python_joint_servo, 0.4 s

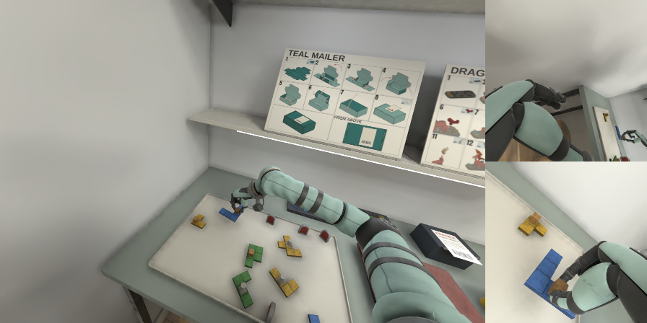R joints 39 71 -20 107 90 -74 32, 546 -314 75, 0 0 -100, 91 42 0, 4, tips 13 28 104, 14 52 105, 5 38 53. L joints -58 9 37 137 154 -80 46, 164 295 115, 35 -92 15, -85 -24 47, 81, tips 13 10 103, 18 -89 104, 3 -90 105. Torso joints 166. Base. Head -33 18. Camera 193 -51 526, 71 -51 -49, -52 -84 12
right.servo_j([0.681, 1.242, -0.353, 1.873, 1.570, -1.292, 0.551])
right.gripper.move(0.004)
right.move_thumb(0.013, 0.028, 0.104)
right.move_index(0.014, 0.052, 0.105)
right.move_middle(0.005, 0.038, 0.053)
left.servo_j([-1.006, 0.152, 0.644, 2.392, 2.693, -1.397, 0.801])
left.gripper.move(0.081)
left.move_thumb(0.013, 0.010, 0.103)
left.move_index(0.018, -0.089, 0.104)
left.move_middle(0.003, -0.090, 0.105)
torso.move(0.166)
base.move(0.000, 0.000, 0.000)
head.move(-0.567, 0.318)

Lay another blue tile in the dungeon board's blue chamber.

right.servo_j([0.559, 1.372, -0.301, 1.915, 1.369, -1.343, 1.103])
right.gripper.move(0.000)
right.move_thumb(0.014, 0.039, 0.101)
right.move_index(0.015, 0.043, 0.102)
left.servo_j([-1.007, 0.152, 0.646, 2.394, 2.693, -1.396, 0.801])
